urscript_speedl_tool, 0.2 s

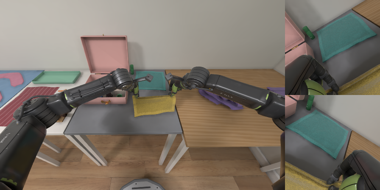R 158 427 440, -17 99 0, -2 -1 100, 0, tips 8 42 122, 17 53 125, 6 45 63, -10 43 56, -22 41 51. L -29 435 438, 18 98 -1, 1 -1 -100, 0, tips 11 -40 123, 18 -49 123, 6 -45 63, -10 -43 56, -22 -42 51. Base. Head -3 44. Camera 545, 0 70 71, 100 0 0

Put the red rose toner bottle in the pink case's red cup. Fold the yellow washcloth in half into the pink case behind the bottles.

speedl(in_tool([0.029, 0.003, -0.178, 0.00, 0.00, 0.00]), a=5) # right
rq_move(255) # right
set_thumb([-0.003, 0.005, -0.003]) # right
set_index([0.000, 0.000, 0.000]) # right
set_middle([0.000, 0.000, 0.000]) # right
set_ring([0.000, 0.000, 0.000]) # right
set_little([0.000, 0.000, 0.000]) # right
speedl(in_tool([0.029, -0.002, -0.177, 0.00, 0.00, 0.00]), a=5) # left
rq_move(255) # left
set_thumb([0.000, 0.000, 0.000]) # left
set_index([0.000, 0.000, 0.000]) # left
set_middle([0.000, 0.000, 0.000]) # left
set_ring([0.000, 0.000, 0.000]) # left
set_little([0.000, 0.000, 0.000]) # left
set_base([0.000, 0.000, 0.00])
set_head([0.00, 0.00])
